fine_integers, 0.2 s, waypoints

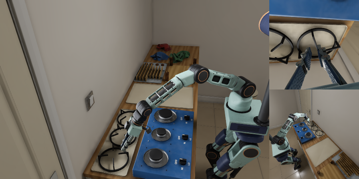R 681 420 947, 41 16 -90, -34 94 1, 20. Base. Camera 339 1294 1886, 24 -82 -51, -97 -25 -5
68098,42037,94709,-4611,26488,1241,1984,0,0,0

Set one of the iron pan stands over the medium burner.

69394,43204,94141,-4723,26194,1287,1986,-3,-8,0
